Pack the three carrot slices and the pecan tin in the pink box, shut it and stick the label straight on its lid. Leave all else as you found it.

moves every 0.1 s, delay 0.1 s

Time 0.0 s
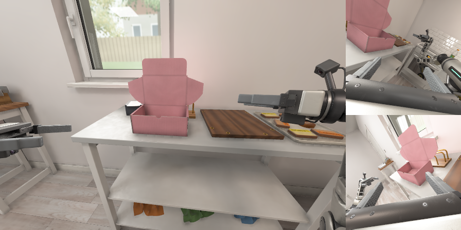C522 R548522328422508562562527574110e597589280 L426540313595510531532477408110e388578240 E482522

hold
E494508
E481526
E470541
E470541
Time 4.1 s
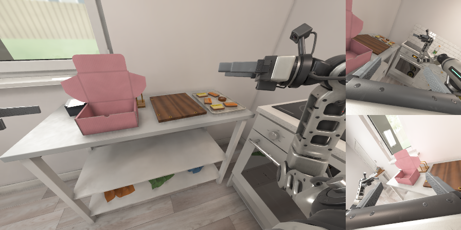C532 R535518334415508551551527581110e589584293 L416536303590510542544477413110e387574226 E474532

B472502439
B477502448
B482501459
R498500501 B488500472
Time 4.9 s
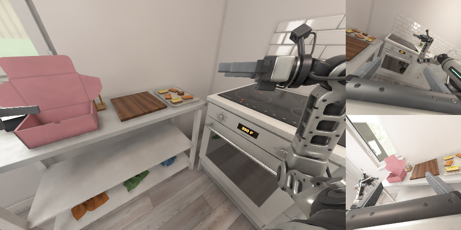C532 R534518334414508551551527581110e589584293 L415536303590510543544477413110e387574226 E474532

R501501502 B540498451
L501501502 B549497441
B554497435
L500500502 B555497433
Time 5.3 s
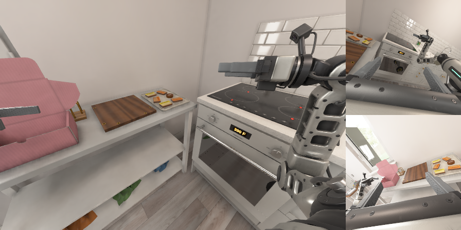C532 R535518334415508551551527581110e589584294 L416536303590510543544477413110e386574232 E474532

R501500500 B552497436
B546497443
B537498455
R500500499 B526499469
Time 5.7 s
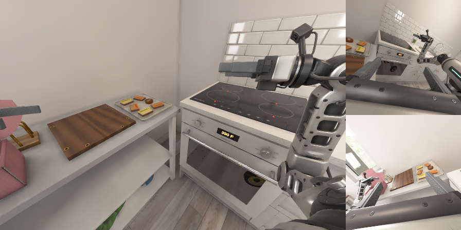C532 R535518334415508551551527581110e589584293 L416536304590510542543477413110e386574229 E474532

R499499499 L500499498 B512500485
R499499499 L499499497
hold
L500500499
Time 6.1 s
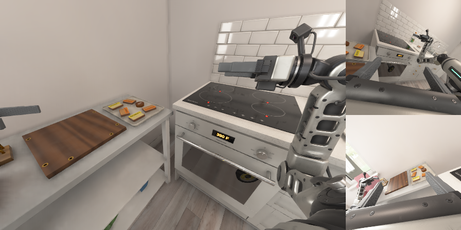C532 R534518334414508551551527581110e589584293 L415536303590510542544477413110e387574226 E474532

hold
hold
hold
B501500504
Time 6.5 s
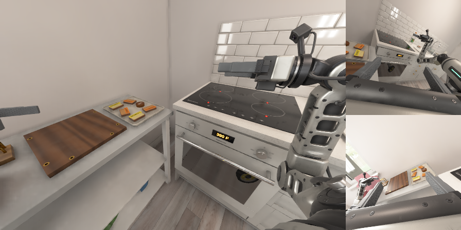C532 R534518334414508551551527581110e589584293 L416536303590510543544477413110e387574226 E474532

B504500513
B507500524
B511500535
R499500500 L499500499 B514501545
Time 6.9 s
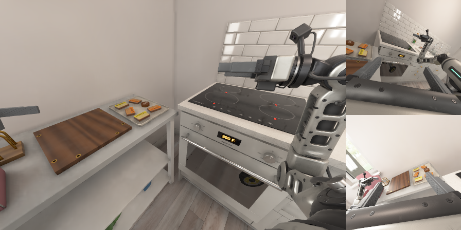C532 R534518334414508551551527581110e589584293 L416536303590510543544477413110e387574226 E474532

B517501554
R498500500 B519501562
B520501568
B521501572
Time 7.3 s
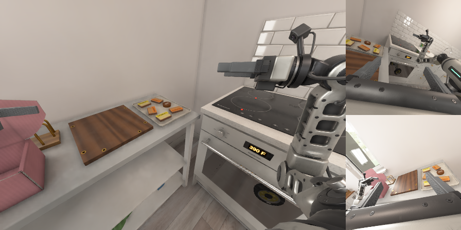C532 R534518334414508551551527581110e591584289 L415536303590510543544477413110e387574228 E474532

B523502575
L499500500 B523502576
R499500501 B523502576
B522501573
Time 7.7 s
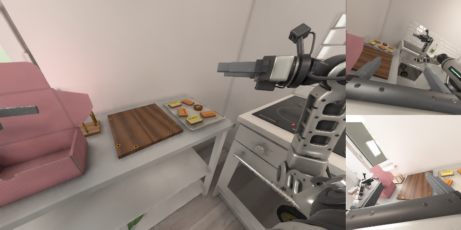C532 R534518334414508551551527581110e589584293 L415536303590510543544477413110e387574225 E474532

B521501569
L501500500 B519501564
B517501557
R501500499 B514501548
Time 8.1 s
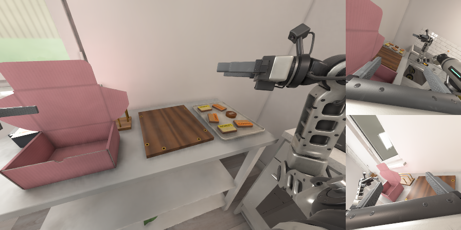C532 R534518334414508551551527581110e589584293 L415536303590510543544477413110e387574225 E474532

B512501538
L501500500 B509500528
R501500500 B505500517
R502500499 L502500501
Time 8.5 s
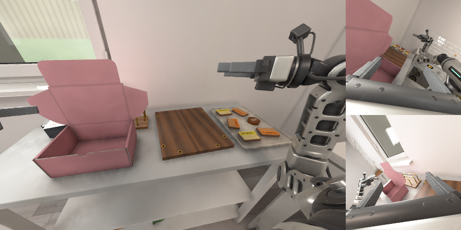C532 R534518334414508551551527581110e589584293 L415536303590510543544477413110e387574225 E474532

hold
hold
hold
hold
R503504503498502499500 L497500498499498502500
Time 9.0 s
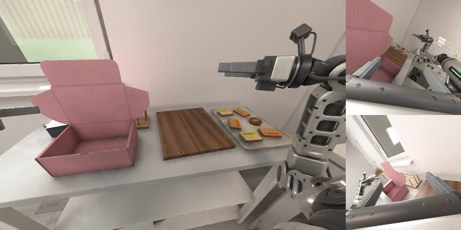C532 R534518334415508551551527581110e589584293 L416536303590510543544477413110e387574226 E474532

R507510507497505497495 L492500496497496505495
R512518512494508495500 L486499493494494508500
R517526516491512493495 L480499491491492511490
R522531520489515492500 L475499488489489514500
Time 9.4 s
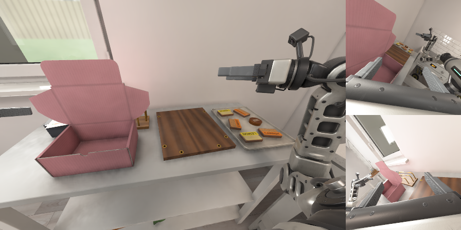C532 R540526339422519560563530572100e591585289 L410536300584524549554475420095e382568221 E474532

R524535522488516491495 L472499486488487517495
R526537523488517490500 L471499485487487517500
R526537523488517490495 L470499485487487517495
R526536522487517490500 L469498484488488517500
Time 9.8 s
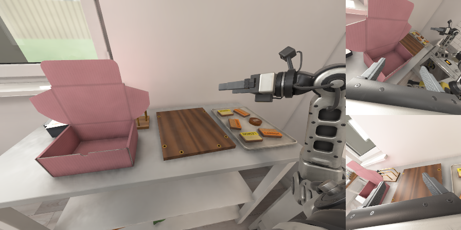C532 R549540348440538571580531551090e595585283 L399535295566550556572477435085e376556213 E474532

R526536521487517491495 L469497484488488517490
R526536521488517491500 L469498484487487517500
R526536520488517490495 L470498484488487517495e496475490
R527536520487517490500 L472497484489489515500e496472487
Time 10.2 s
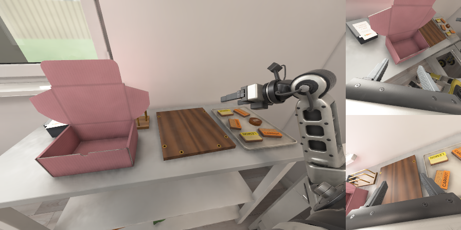C532 R561556357466559573594526522080e600582280 L385534288539575554588488454070e374545209 E474532

R527535519487517490495 L476497486490490513500e497475489
R526535519488517490500 L483498490493492509500e499485494
R526534518488516491495 L490498494496496506500e499491498
R524531516489515492500 L495500497498498503500e499496498
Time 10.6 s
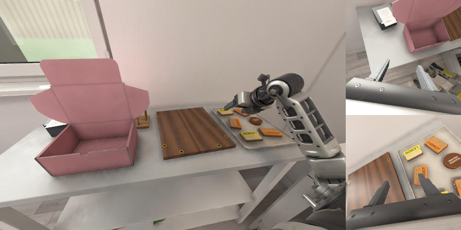C532 R573571366495576565599513493070e604575283 L375533282518586548595498467070e373537206 E474532

R520527514490513492500
R514519510493510494500
R509511505496506497500
R504505502
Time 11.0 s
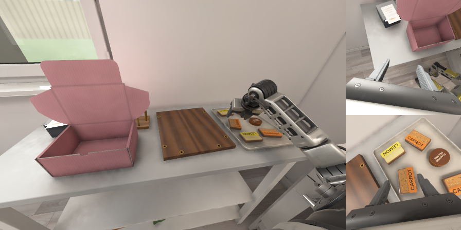C532 R581582371514583554597501474070e605571287 L375533282516587547595500469070e373537206 E474532

hold
R499500500500500500500
hold
hold
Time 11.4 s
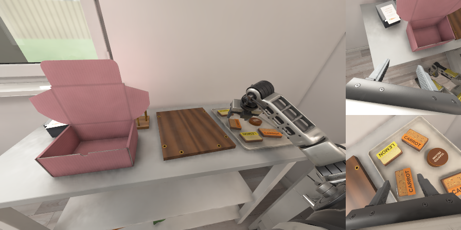C532 R581583372515584553596500473070e605571287 L375533282516587547595500468070e373537206 E474532

R500502502
R501505504
R501510505
R501513506500501500500
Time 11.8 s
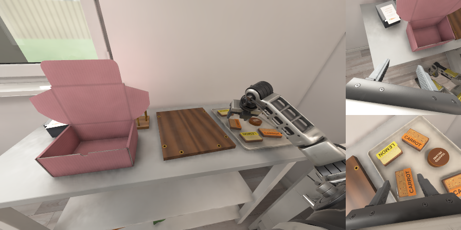C532 R582585373514584553596500473070e605571287 L375533282516587547595500468070e373537206 E474532

R501515504
R500515502500500500497
R500513500
R500508500500500500497
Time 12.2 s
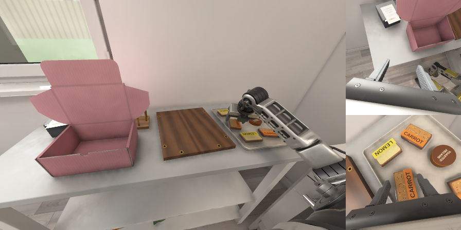C532 R582591374515584553596500473067e604573286 L375533282516587547595500468070e373537206 E474532

R500504500
R500502500500500500497
hold
R500500500500500500497
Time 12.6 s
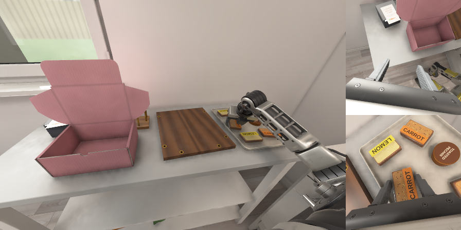C532 R582593374515584553596500473061e604574285 L375533282516587547595500468070e373537206 E474532

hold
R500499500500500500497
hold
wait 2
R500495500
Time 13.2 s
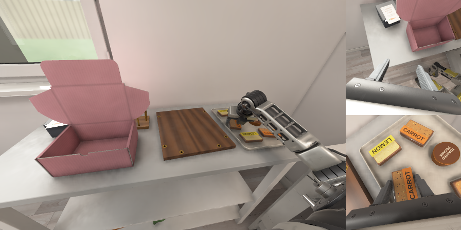C532 R582593374515584553596500473058e604574285 L375533282516587547595500468070e373537206 E474532

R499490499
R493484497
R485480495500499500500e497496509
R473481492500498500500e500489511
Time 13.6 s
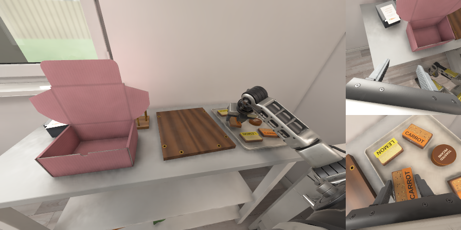C532 R577585373514584553596500474058e603572288 L375533282516587547595500468070e373537206 E474532

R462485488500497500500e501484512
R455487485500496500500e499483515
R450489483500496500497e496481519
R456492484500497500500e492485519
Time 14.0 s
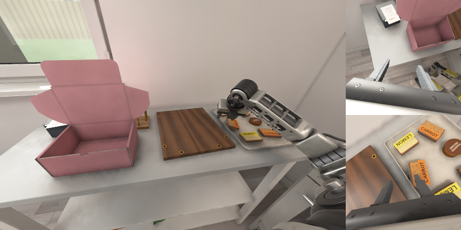C532 R559580367513583554598499478052e603564295 L375533282516587547595500468070e373537206 E474532

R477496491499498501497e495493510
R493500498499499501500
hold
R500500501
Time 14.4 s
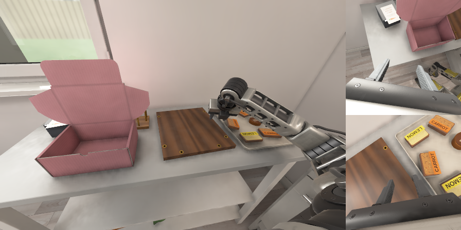C532 R553579365512584554598500480049e601562298 L375533282516587547595500468070e373537206 E474532

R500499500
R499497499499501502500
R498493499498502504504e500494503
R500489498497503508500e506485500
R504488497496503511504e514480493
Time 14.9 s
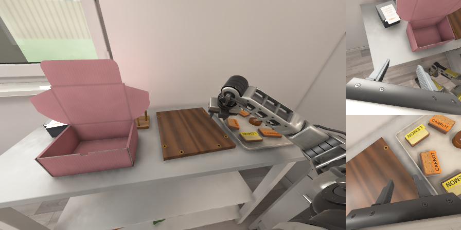C532 R553577364509585551597504478053e602559298 L375533282516587547595500468070e373537206 E474532

R511493497498502510500e519478485
R516499498500501507500e519485480
R521503500501500504505e513500480
R530510505503500498500
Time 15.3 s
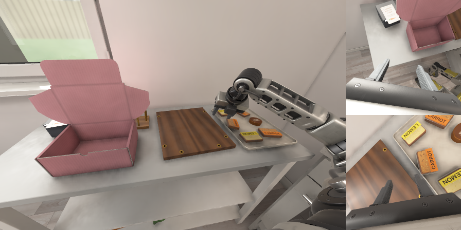C532 R558574363499587550595516475062e610554290 L375533282516587547595500468070e373537206 E474532

R538517510504500493504
R538517513502500490500
R531513513501501489500
R521508511501501491500
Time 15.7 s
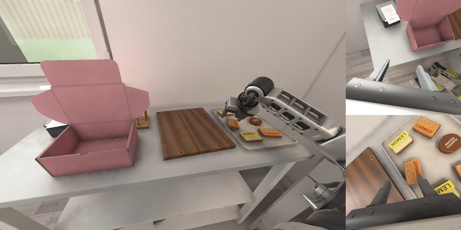C532 R573581368507585553597507476066e611559285 L375533282516587547595500468070e373537206 E474532

R512504507500501494500
R505502503
hold
hold
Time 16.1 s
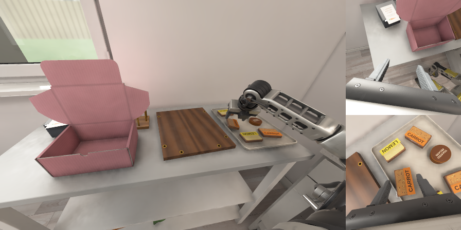C532 R578583370514584553597500474066e611558286 L375533282516587547595500468070e373537206 E474532

R500502503
R501505506
R501509507500501500500
R501512506
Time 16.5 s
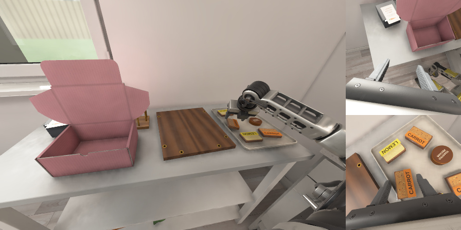C532 R579586373515584552596500474066e611557286 L375533282516587547595500468070e373537206 E474532

R501511503
R501510501
R502506499
R504502499
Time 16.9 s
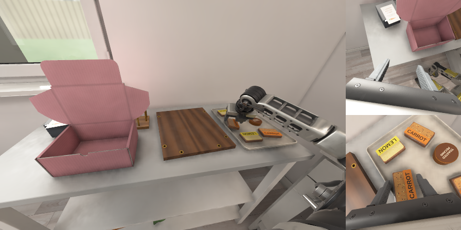C532 R579589373515584552596500474066e611558286 L375533282516587547595500468070e373537206 E474532

R508501498
R510501497
R506505498500501500500
R501507500500501500497
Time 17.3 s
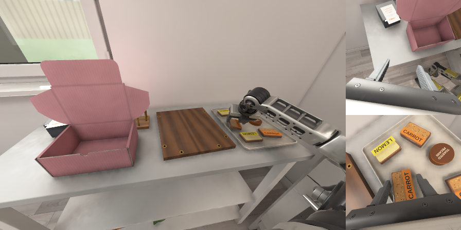C532 R582591372515584552596500473066e611561284 L375533282516587547595500468070e373537206 E474532

R499506500
R499503500
hold
hold
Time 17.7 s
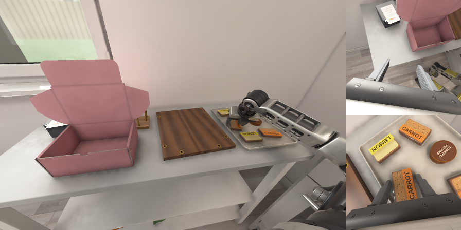C532 R582592372515584552596500473063e611561284 L375533282516587547595500468070e373537206 E474532

R500500500500500500497
hold
R500500500500500500497
hold
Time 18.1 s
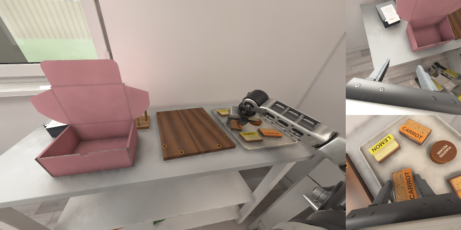C532 R582592372515584552596500473058e611561284 L375533282516587547595500468070e373537206 E474532

R500500500500500500497
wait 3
R500495500
R499490499501500501500
R493484497502499502500
R485483493503498504500
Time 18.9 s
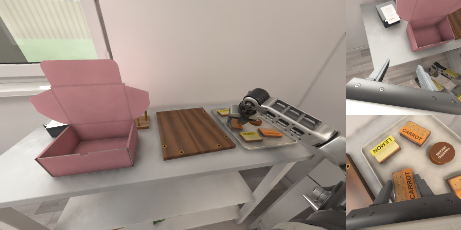C532 R581589372514584553596501473058e611561283 L375533282516587547595500468070e373537206 E474532

R472484489506497506500
R462488484507496508500
R454490481507496509500
R450492480507495509500
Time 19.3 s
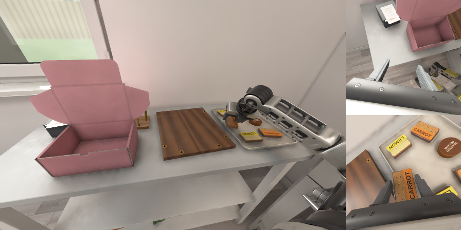C532 R565582365501579562597515479058e610566282 L375533282516587547595500468070e373537206 E474532

R449492481505495507500e496498509
R449491482503495505500
R451490483502496503500
R453490484501496502500e478504530
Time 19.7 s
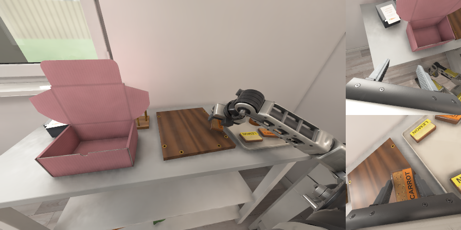C532 R542578357491574566596524487058e607563289 L375533282516587547595500468070e373537206 E474532

R452489485500496501500e465520534
R449489484500495500500e457518537
R449488484500495499500e456504538
R449487485499496499500e455492539
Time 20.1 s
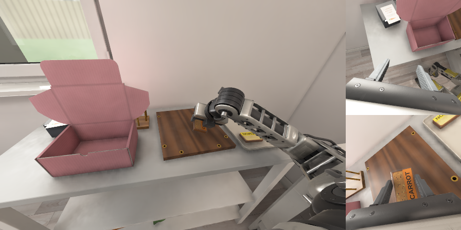C532 R523574351487574566597524493058e590569305 L375533282516587547595500468070e373537206 E474532

R449487486498496498500e453484538
R449488485498496497500e451478534
R449488486498496497500e451476528
R449488487498496497500e451471523
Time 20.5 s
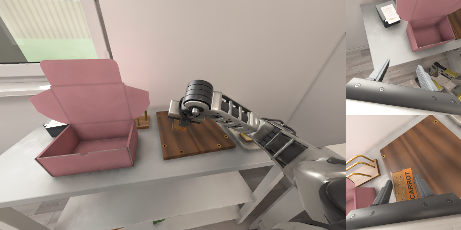C532 R498568344486576563598519498058e568560320 L375533282516587547595500468070e373537206 E474532

R448490487498496497500e451468518
R448490487497496497500e452464513
R449491488497496496500e454461508
R449492489498496496500e454461502
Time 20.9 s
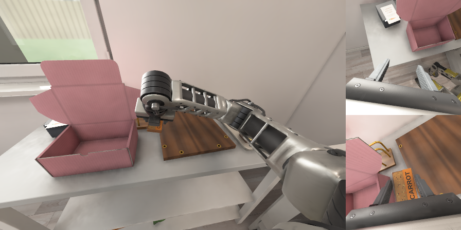C532 R475564338488580559599513503058e546544326 L375533282516587547595500468070e373537206 E474532

R448494490498496497500e455462497 Le499498498
R447496490498496497500e455461491
R447499491498496496500e455465486
R447500493498496497500e453479482
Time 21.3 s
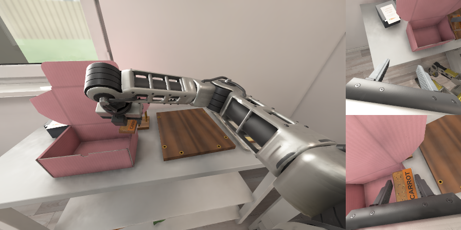C532 R452562334490582557599506508058e525528323 L375533282516587547595500468070e373537206 E474532

R446502494498496497500e451491478
R446505495499496497500
R450506496499497498500
R455508496499497498500
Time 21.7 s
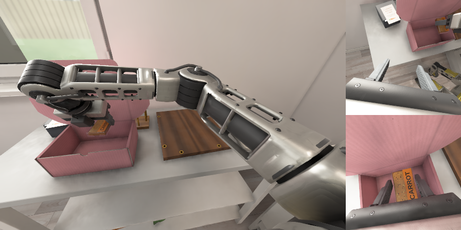C532 R429563332492583555599502512058e504525311 L375533282516587547595500468070e373537206 E474532

R466507498500497499500
R478505499500498500500
R489503500
hold
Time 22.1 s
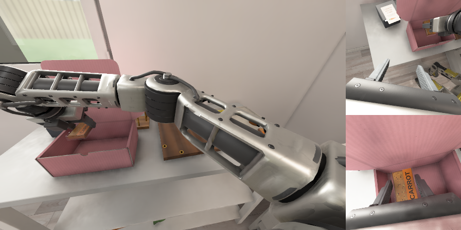C532 R418566331492584554599500514058e494527303 L375533282516587547595500468070e373537206 E474532

hold
R500500500
hold
R499506501
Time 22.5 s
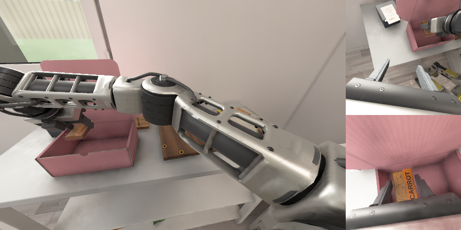C532 R418566331492584554599500514058e494527303 L375533282516587547595500468070e373537206 E474532

R499514502
R499526504
R499536506500499500500
R499539507
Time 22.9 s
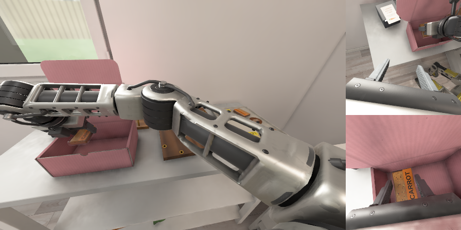C532 R417579333491584554599500515058e494532303 L375533282516587547595500468070e373537206 E474532

R499537506
R499530504
R499523503
R499515502
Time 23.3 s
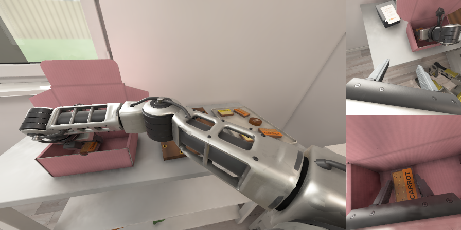C532 R417591336491584554599500515058e494540303 L375533282516587547595500468070e373537206 E474532

R500509501500500500512
R500504500
hold
hold
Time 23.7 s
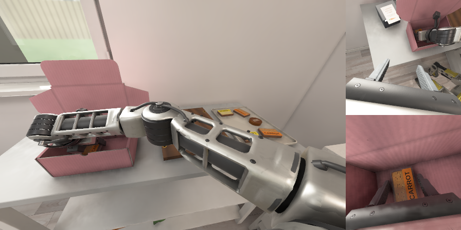C532 R417593336491584554599500515070e493541303 L375533282516587547595500468070e373537206 E474532

hold
hold
R500495500
R501489500
R502478498
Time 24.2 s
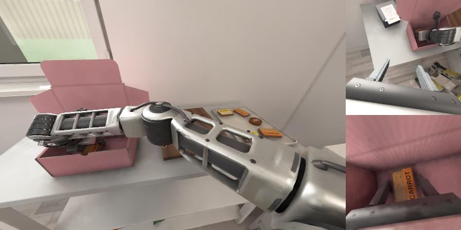C532 R417592335491584554599501515070e494540303 L375533282516587547595500468070e373537206 E474532

R503468497
R506461495
R510458494500501500500
R520463497499504500500
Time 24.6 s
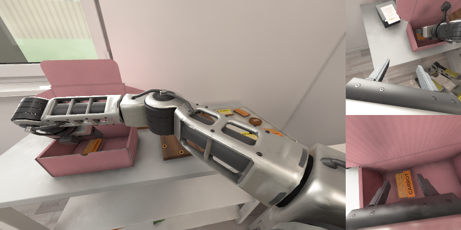C532 R420574333491584554599501515070e496531306 L375533282516587547595500468070e373537206 E474532

R530473501499506500500
R541483505499508501500
R549492508499510501500
R554496510498511501500
